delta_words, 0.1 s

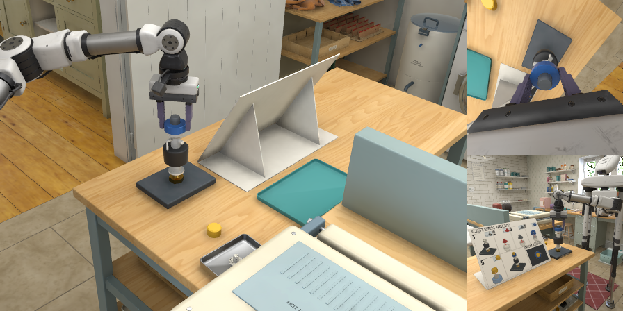R -119 656 1159, 0 100 0, -100 0 9, 53. Base. Camera 845, 2 54 84, 100 -4 0

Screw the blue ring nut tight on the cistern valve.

R right 0 cw 6 close 12 B500500500
